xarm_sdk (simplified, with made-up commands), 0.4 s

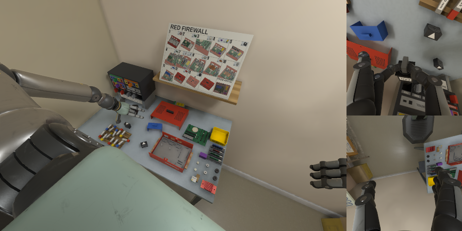R 384 -270 1329, 0 0 -100, 0 100 0, 126, tips 0 -75 145, 23 74 147, 0 74 147, -23 74 147. L 433 595 1003, 49 -1 -87, -32 93 -19, 6, tips 0 13 144, 23 -83 143, 0 -10 146, -23 -79 144. Base. Camera 118 45 1654, 53 36 -76, 56 -83 0
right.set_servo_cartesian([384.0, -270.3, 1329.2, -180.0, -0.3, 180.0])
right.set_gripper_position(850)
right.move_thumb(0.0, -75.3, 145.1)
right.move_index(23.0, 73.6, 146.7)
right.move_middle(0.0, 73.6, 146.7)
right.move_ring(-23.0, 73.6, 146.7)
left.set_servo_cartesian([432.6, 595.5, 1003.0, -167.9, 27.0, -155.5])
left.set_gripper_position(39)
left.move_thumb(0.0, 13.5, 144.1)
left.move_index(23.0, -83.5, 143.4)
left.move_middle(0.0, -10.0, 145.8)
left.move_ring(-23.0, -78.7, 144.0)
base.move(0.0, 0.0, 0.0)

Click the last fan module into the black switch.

right.set_servo_cartesian([383.7, -270.2, 1329.2, -180.0, -0.3, 180.0])
left.set_servo_cartesian([475.8, 662.6, 1006.3, -168.0, 27.2, -173.9])
left.set_gripper_position(0)
left.move_thumb(0.0, -10.3, 131.0)
left.move_index(23.0, -88.3, 140.1)
left.move_middle(0.0, 24.2, 122.6)
left.move_ring(-23.0, -78.3, 144.1)
